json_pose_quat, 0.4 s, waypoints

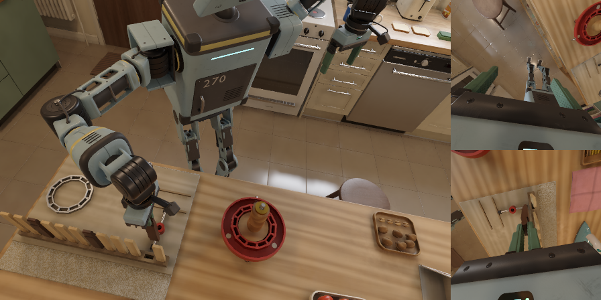R 470 -455 279, 1 0 -100, 78 -62 1, 9. L 351 251 495, 0 0 -100, 0 -100 0, 110. Base. Camera 799 -477 986, -49 36 -79, 50 86 9
{"right": {"position": [0.470, -0.455, 0.279], "rotation": [0.003, 0.901, 0.434, 0.005], "gripper": 0.009}, "left": {"position": [0.351, 0.251, 0.495], "rotation": [0.000, -1.000, -0.001, 0.000], "gripper": 0.110}, "base": [0.000, 0.000, 0.000]}

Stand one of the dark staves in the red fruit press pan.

{"right": {"position": [0.533, -0.357, 0.356], "rotation": [-0.001, 0.839, 0.544, 0.001], "gripper": 0.000}, "left": {"position": [0.352, 0.251, 0.495]}}
